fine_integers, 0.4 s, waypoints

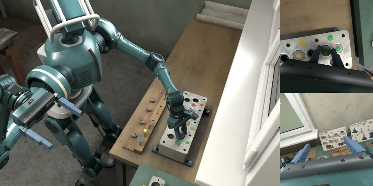R 344 -451 588, 96 -5 -27, -6 -100 -2, 110. L 592 8 121, 32 -13 -94, -38 -93 0, 36. Base. Camera 688 -745 1142, -28 64 -71, 91 42 2
34402,-45106,58824,24899,-944,18806,11000,59202,806,12094,29714,-5842,5228,3583,0,0,0

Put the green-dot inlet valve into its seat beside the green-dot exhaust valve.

34428,-45105,58814,24900,-944,18804,11000,59213,802,11974,29710,-5825,5201,4583,4,-2,-1
